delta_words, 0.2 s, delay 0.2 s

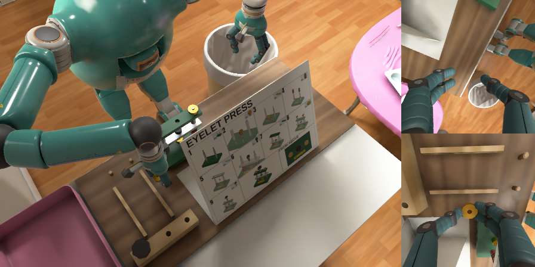R -112 812 338, 1 100 0, -63 1 78, 20, tips 0 -18 145, 12 19 146, -12 19 146. L 137 686 680, 0 100 0, -86 0 52, 46, tips 0 32 145, 12 -31 146, -12 -31 146. Base. Camera 900, 0 86 51, 100 -1 0

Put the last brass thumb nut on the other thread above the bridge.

R left 30 up 95 away 36 ccw 26 close 15t500512496i500490497m500490497 L right 0 open 1t500499500i500500500m500500500 B500500500
